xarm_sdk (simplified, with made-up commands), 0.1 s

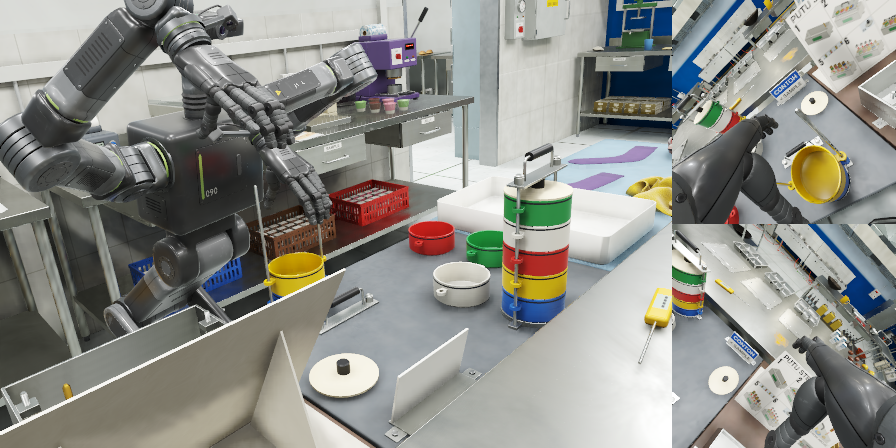R 550 -324 397, 0 0 -100, 100 0 0, 96, tips 15 -36 106, 21 130 107, 4 130 108, -13 130 105, -31 124 85. L 413 -107 204, -1 2 -100, -98 17 2, 96, tips 14 27 115, 21 -122 113, 4 -120 117, -13 -120 113, -28 -114 95. Base. Camera 1108 -821 542, -59 73 -34, 79 61 -9
right.set_servo_cartesian([550.1, -324.1, 397.2, 179.9, -0.1, 90.0])
right.set_gripper_position(850)
right.move_thumb(15.1, -36.0, 106.1)
right.move_index(21.0, 129.7, 107.2)
right.move_middle(3.8, 130.1, 108.1)
right.move_ring(-12.7, 130.4, 104.7)
right.move_little(-30.6, 124.0, 84.8)
left.set_servo_cartesian([413.1, -107.0, 204.1, 179.1, 0.9, -100.0])
left.set_gripper_position(850)
left.move_thumb(14.4, 27.0, 115.0)
left.move_index(21.3, -122.3, 113.2)
left.move_middle(3.9, -120.2, 116.5)
left.move_ring(-12.9, -120.1, 113.2)
left.move_little(-27.6, -113.7, 95.3)
base.move(0.0, 0.0, 0.0)

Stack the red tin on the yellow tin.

right.set_servo_cartesian([550.2, -324.0, 397.2, 179.9, -0.1, 90.0])
right.move_index(21.0, 129.7, 107.1)
right.move_middle(3.8, 130.2, 108.6)
right.move_ring(-12.6, 130.5, 104.6)
right.move_little(-31.0, 125.5, 83.5)
left.set_servo_cartesian([421.2, -72.3, 243.1, 179.0, 1.0, -99.0])
left.move_thumb(15.4, 26.2, 115.1)
left.move_index(21.3, -119.3, 116.2)
left.move_middle(3.9, -120.5, 116.3)
left.move_ring(-12.9, -120.6, 112.8)
left.move_little(-28.7, -116.7, 92.2)
base.move(0.0, 0.1, 0.0)
